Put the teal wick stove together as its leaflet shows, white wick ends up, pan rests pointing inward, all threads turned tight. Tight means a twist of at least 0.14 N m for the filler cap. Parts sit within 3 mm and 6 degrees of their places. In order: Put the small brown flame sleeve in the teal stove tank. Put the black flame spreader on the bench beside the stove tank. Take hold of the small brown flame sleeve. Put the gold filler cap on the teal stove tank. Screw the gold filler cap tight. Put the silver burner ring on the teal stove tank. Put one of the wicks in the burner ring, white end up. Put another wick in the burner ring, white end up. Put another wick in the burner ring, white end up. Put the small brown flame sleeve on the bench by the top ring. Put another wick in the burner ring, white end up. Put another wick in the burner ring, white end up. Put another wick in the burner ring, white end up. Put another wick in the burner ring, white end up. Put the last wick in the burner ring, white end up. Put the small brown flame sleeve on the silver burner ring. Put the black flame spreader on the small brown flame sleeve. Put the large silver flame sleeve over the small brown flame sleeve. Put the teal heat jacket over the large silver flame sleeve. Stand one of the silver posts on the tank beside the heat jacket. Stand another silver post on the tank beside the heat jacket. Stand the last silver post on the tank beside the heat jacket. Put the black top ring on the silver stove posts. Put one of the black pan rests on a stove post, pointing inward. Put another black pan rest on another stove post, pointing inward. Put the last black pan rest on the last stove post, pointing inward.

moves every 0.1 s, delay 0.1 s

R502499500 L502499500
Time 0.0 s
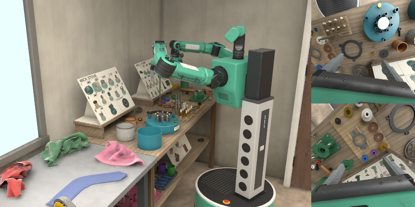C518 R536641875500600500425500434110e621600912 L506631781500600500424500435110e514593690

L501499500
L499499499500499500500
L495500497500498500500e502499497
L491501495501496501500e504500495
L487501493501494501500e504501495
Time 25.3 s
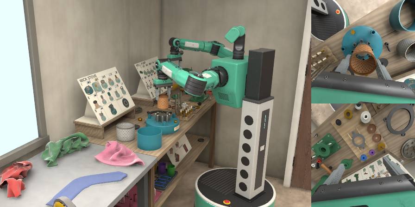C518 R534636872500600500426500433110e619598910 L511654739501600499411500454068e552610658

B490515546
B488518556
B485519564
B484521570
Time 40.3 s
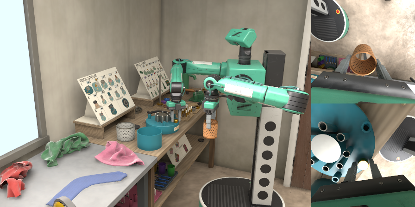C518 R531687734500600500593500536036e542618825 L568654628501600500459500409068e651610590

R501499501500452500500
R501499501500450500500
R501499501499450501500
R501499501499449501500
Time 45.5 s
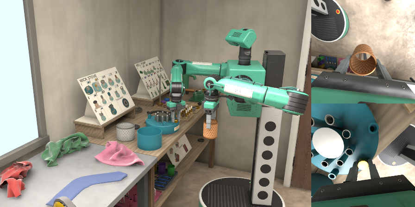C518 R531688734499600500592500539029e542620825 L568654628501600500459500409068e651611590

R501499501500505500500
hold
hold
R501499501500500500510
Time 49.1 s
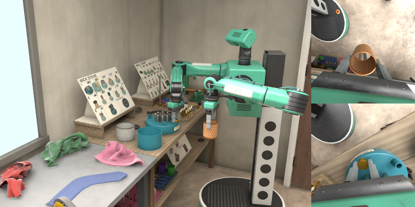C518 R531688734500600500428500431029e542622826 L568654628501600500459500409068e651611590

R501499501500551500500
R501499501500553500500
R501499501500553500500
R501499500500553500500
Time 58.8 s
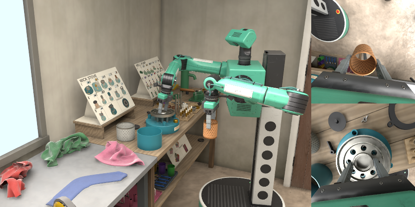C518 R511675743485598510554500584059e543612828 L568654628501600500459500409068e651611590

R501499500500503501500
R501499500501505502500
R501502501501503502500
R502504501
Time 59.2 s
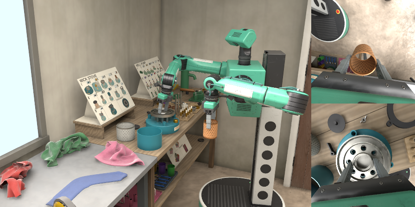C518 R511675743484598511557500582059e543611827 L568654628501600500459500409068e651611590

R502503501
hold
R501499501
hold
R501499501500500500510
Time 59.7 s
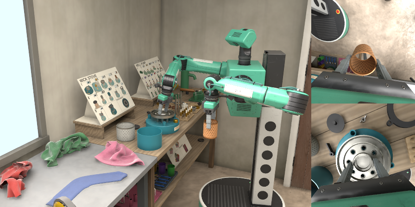C518 R511676743484598511557500582059e542612827 L568654628501600500459500409068e651611590

R501499501500500500509
hold
hold
R502498501500500500497
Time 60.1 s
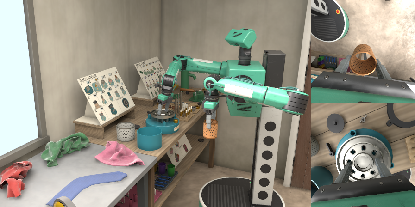C518 R511676743484598511557500582068e542612827 L568654628501600500459500409068e651611590

R505489505
R510479510499499499492
R521478519498498498500
R531485529498497496490
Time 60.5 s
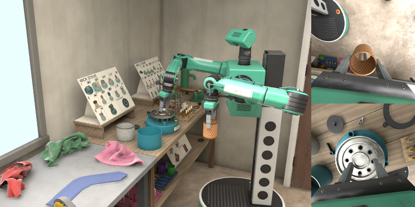C518 R514671746485598510556500583057e543610830 L568654628501600500459500409068e651611590

R538494535498496495500
R541502538497496495490
R542509539497496495500e519508544
R542514538497496494490e521509542
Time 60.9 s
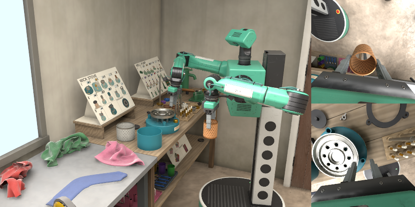C518 R530670762490599505552500586037e549609847 L568654629501600500459500409068e651611590

R541518537497496494500
R539521536498496495494
R535522532498496496500
R529520525498497496500
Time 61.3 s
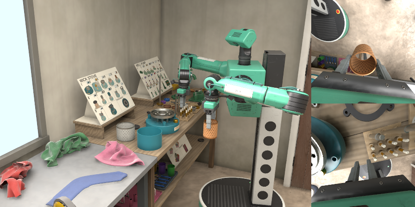C518 R547678777497600501546500589021e559615866 L568654629501600500459500409068e651612590

R517512514
R506503505500499499500
hold
hold
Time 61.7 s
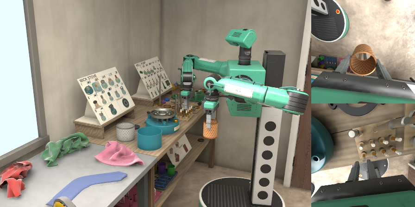C518 R552682782500600500544500590021e565619874 L568654628501600500459500409068e651611590

hold
hold
R500500501
hold
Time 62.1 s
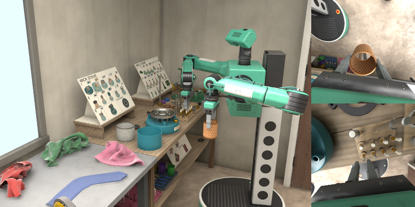C518 R552682782500600500544500590021e565619874 L568654628501600500459500409068e651611590

hold
hold
R502505502
R502511503
R501513503
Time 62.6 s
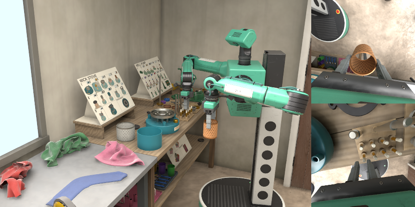C518 R552683782500600500544500590021e565619874 L568654628501600500459500409068e651611590

R501512502
R501508501
R501503500
hold
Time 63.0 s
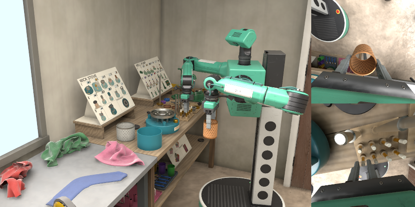C518 R552688783500600500544500590021e565623874 L568654628501600500459500409068e651611590

hold
R501499501500500501479
hold
R501499501500500500500
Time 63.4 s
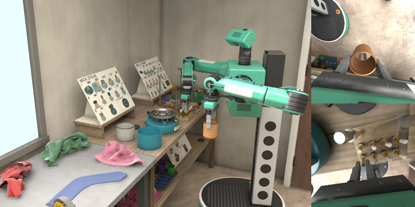C518 R552688783500600500544500590009e565623874 L568654628501600500459500409068e651611590

hold
hold
hold
R501485500
R500471499e500483499
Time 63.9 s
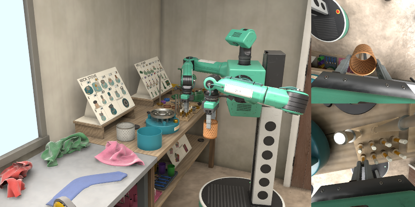C518 R552688783500600500544500590009e565623874 L568654628501600500459500409068e651611590

R494466494e496478494
R487466488
R479467481
R474469476
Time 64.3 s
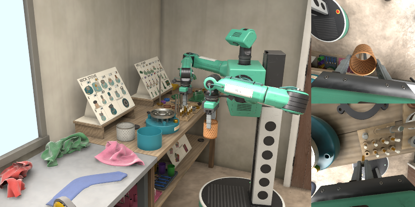C518 R548673779500600500544500590009e563614871 L568654628501600500459500409068e651611590

R471472472
R469475471
R468479470
R467482469
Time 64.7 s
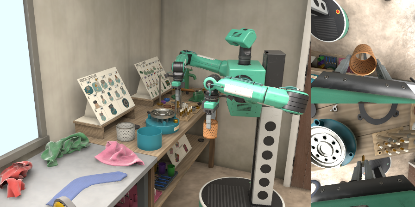C518 R535661766500600500544500590009e555608859 L568654628501600500459500409068e651611590

R466486468
R465490467
R464496467
R464501467
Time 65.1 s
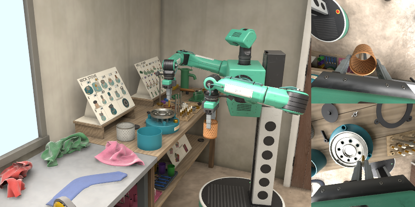C518 R519656751501600500544499590009e548605842 L568654628501600500459500409068e651611590

R467507469
R471511472
R479514480
R488515490
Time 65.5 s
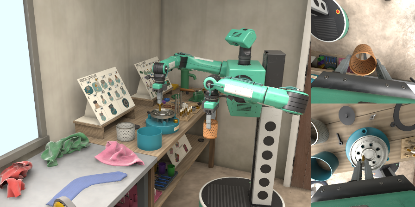C518 R505659738501600500544499590009e543607825 L568654628501600500459500409068e651611590

R496510497
R500503500499500501500
hold
hold
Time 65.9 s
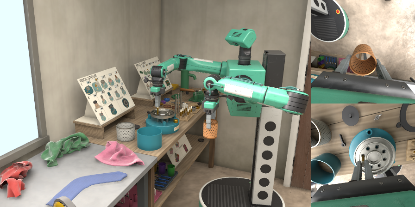C518 R503663736500600500544501590009e542610821 L568654629501600500459500409068e651611590

R501501501
R501502501
R501504501
R501507501
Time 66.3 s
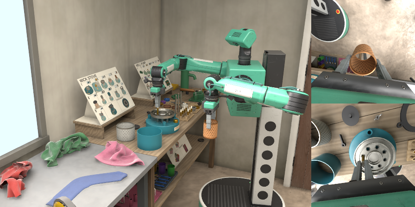C518 R503664736500600500544501590009e542610821 L568654628501600500459500409068e651611590

R501511501499500500500
R501515500
R501517500
R501517501
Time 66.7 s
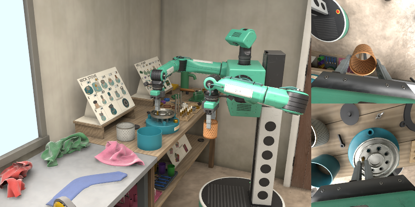C518 R503670736500600499544501590009e541613822 L568654628501600500459500409068e651611590

R502515501
R502511501
hold
hold
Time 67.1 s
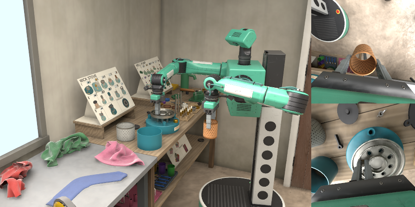C518 R503676736500600499544501590009e541617822 L568654628501600500459500409068e651611590

R501500501500500500510
R501500501500500500509
hold
hold
R501498501
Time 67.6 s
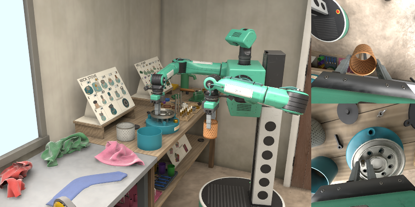C518 R503676736500600499544501590017e541617822 L568654628501600500459500409068e651611590

R502489502
R505480506
R514479516
R523485528
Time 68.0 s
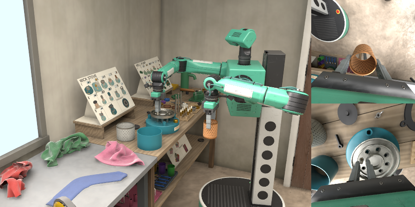C518 R504671738500600499544501590018e542615823 L568654628501600500459500409068e651611590

R530493538
R534498543501500500500e515493546
R537502545
R537506544500500499503
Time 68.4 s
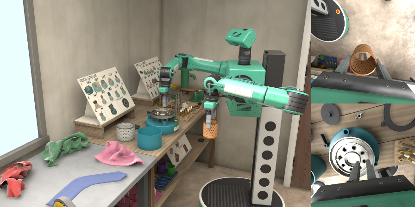C518 R517668754499600499544501590018e546611840 L568654629501600500459500409068e651611590

R536510544500500499500
R536513544
R535517543
R534521541
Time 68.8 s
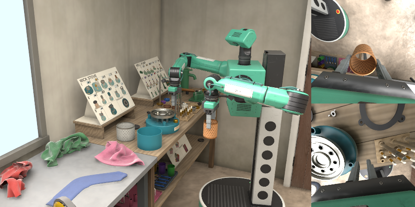C518 R532673773499600499544501590021e556613861 L568654628501600500459500409068e651611590

R528524534501500499500
R521523526
R512515514
R505504505
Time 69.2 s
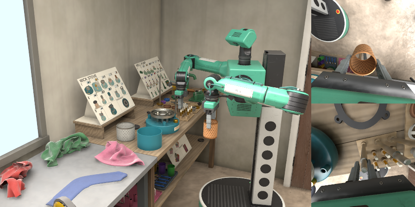C518 R543683787500600500544500590021e566619875 L568654629501600500459500409068e651611590

hold
hold
R501508501
R502516501
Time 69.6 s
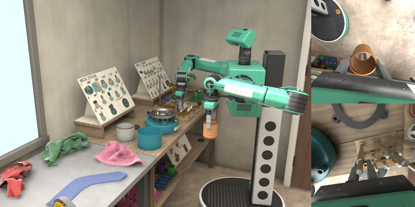C518 R543684787500600500544500590021e567619876 L568654628501600500459500409068e651611590

R501512501
R501503500e499498499
hold
hold
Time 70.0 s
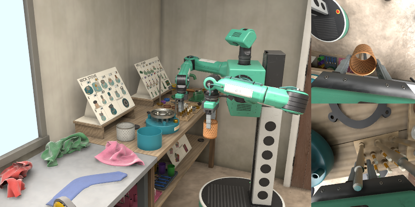C518 R543688787500600500544500590021e567621876 L568654629501600500459500409068e651611590

R501500501
R501500501500500500479
hold
hold
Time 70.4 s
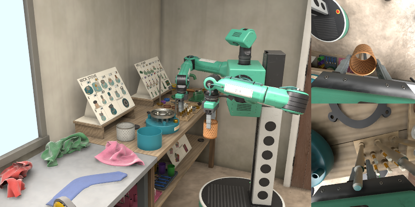C518 R544688787500600500544500590009e567621876 L568654628501600500459500409068e651611590

hold
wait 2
R500483500
R499466499
R496458492
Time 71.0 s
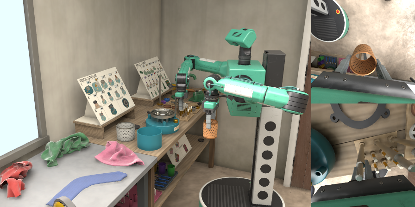C518 R543683787500600500544500590009e567620876 L568654629501600500459500409068e651611590

R491458483
R484462473
R479467465
R476473460e475483460
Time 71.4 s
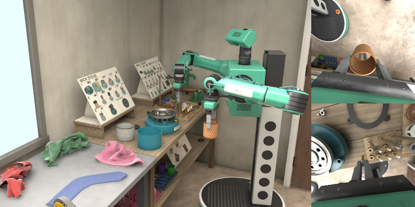C518 R538666778500600500544500590009e562611869 L568654628501600500459500409068e651611590

R475479458e477484459
R474484457499500501500e478490456
R474489456
R473494455
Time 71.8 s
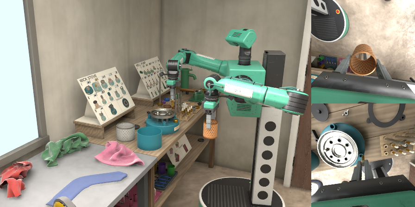C518 R526658759501600500544500590009e552604851 L568654628501600500459500409068e651612590

R472499455
R474506457
R477510461
R484513473
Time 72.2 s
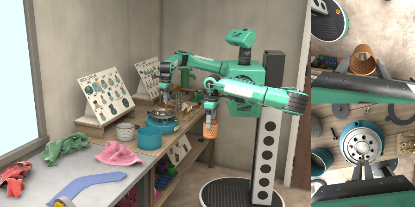C518 R515659739501600500544500590009e544605829 L568654628501600500459500409068e651612590

R491515486
R497510496
R500503500
hold
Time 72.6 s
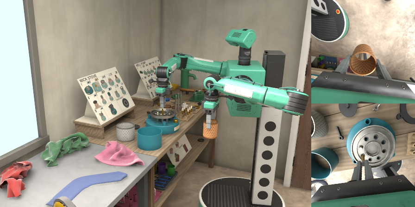C518 R511664733500600500544500590009e542608820 L568654629501600500459500409068e651612590

hold
R500500501
R500502501
R501504501
R501507501
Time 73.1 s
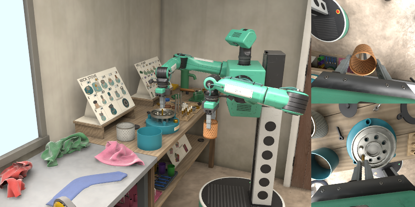C518 R511664733500600500544500590009e542608820 L568654628501600500459500409068e651612590

R501511501
R501515501
R501517501
R501516501
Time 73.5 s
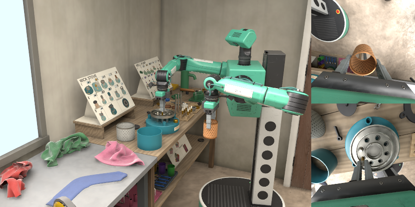C518 R510670733500600500544500590009e542611820 L568654628501600500459500409068e651612590

R502513501
R502509501
R501504501
hold
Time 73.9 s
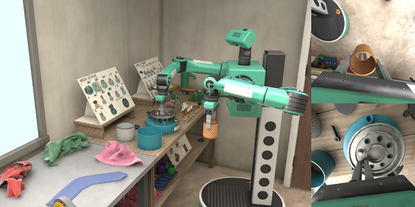C518 R511676733500600500544500590009e541614820 L568654628501600500459500409068e651612590

hold
R501500501500500501510
R501500501500500501509
hold
hold
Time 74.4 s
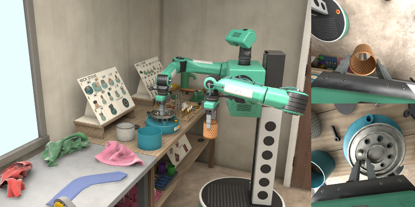C518 R511676733499600500544501590018e541614821 L568654628501600500459500409068e651612590

R502493501
R503483502
R508478509
R516482520
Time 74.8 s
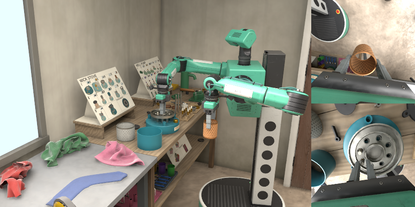C518 R511673733499600500544501590018e542612821 L568654628501600500459500409068e651612590

R524490531
R530496539
R533500542500500499500
R534504542
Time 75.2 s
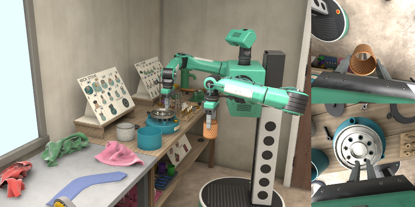C518 R520668745499600499544501590018e545609835 L568654629501600500459500409068e651612590

R535507542500500499503
R535510542
R534512542
R533514542
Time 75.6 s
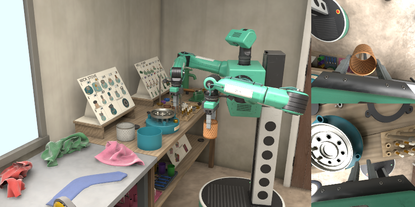C518 R535671763499600499544501590021e553610855 L568654628501600500459500409068e651612590

R533516542e527505539
R533518541
R531517537
R527517532
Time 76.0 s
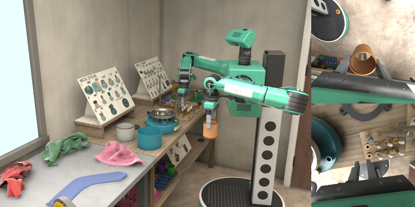C518 R548678781499600499544501590021e565613873 L568654628501600500459500409068e651612590

R519513523
R509505511
hold
R500500500501500500500
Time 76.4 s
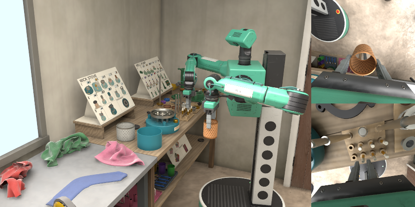C518 R556683791500600499544501590021e573617882 L568654629501600500459500409068e651612590

hold
hold
R501508501
R500516500501500500500
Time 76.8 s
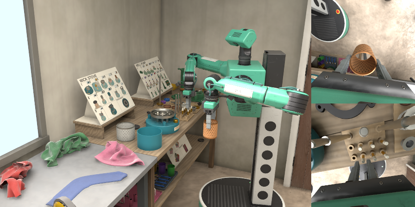C518 R556684791500600500544500590021e573617882 L568654628501600500459500409068e651612590

R500513500
hold
hold
R502499501500500500479
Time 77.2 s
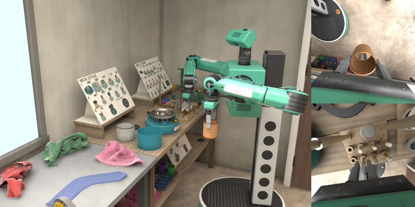C518 R556688791500600501544499590021e572620881 L568654628501600500459500409068e651612590

hold
hold
hold
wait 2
R500486500
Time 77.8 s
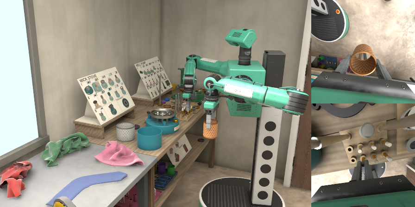C518 R556688791500600501544499590009e572620881 L568654628501600500459500409068e651612590

R499471499
R493466494e497477496
R484467487e489479487
R475467479e482482480
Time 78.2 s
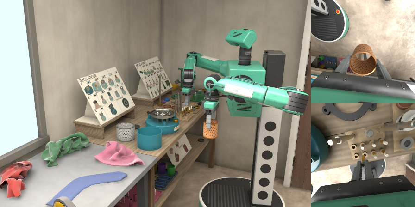C518 R554677789500600501544499590009e571614880 L568654629501600500459500409068e651612590

R470470475e479484475
R466472472e477485470
R465475470499500501500e478487469
R464479469
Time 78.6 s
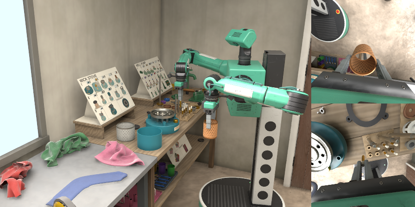C518 R540664777500600501544499590009e562607869 L568654628501600500459500409068e651611590

R462482469
R462486469
R462490468
R461495467
